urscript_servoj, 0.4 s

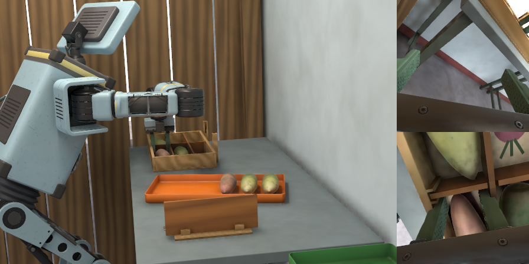R joints 121 34 -93 123 -93 86 21, 408 -100 43, 2 3 -100, 92 -38 0, 42. L joints -39 0 34 143 -68 56 -59, 199 264 -6, 77 -58 -27, -36 -75 56, 110. Torso joints 340. Base. Camera -596 -2115 585, 49 84 -21, 86 -51 -5
servoj([2.1035, 0.5909, -1.6184, 2.1384, -1.6305, 1.4989, 0.3719]) # right
rq_move(158) # right
servoj([-0.6874, -0.0037, 0.5919, 2.4960, -1.1904, 0.9693, -1.0261]) # left
rq_move(0) # left
set_torso([0.340])
set_base([0.000, 0.000, 0.0000])

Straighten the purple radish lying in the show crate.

servoj([2.0979, 0.6461, -1.6212, 2.1857, -1.6386, 1.4977, 0.3431]) # right
